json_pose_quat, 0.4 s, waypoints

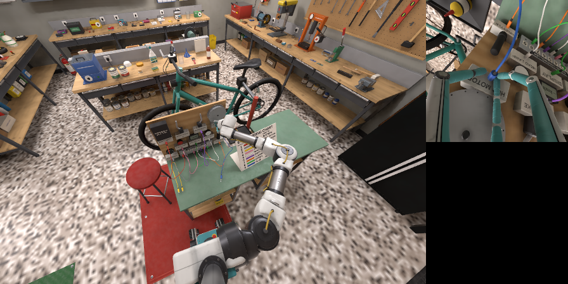R 766 -296 289, 62 6 -78, -10 100 0, 18, tips 0 -33 197, 6 3 199, -6 3 199. Base. Camera 13 -32 1163, 57 -17 -81, -30 -95 -1
{"arm": {"position": [0.766, -0.296, 0.289], "rotation": [0.329, -0.047, 0.943, 0.016], "gripper": 0.018, "thumb": [0.000, -0.033, 0.197], "index": [0.006, 0.003, 0.199], "middle": [-0.006, 0.003, 0.199]}, "base": [0.000, 0.000, 0.000]}

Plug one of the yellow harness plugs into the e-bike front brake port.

{"arm": {"position": [0.765, -0.297, 0.290], "gripper": 0.016, "thumb": [0.000, -0.029, 0.198], "index": [0.006, 0.004, 0.199]}}
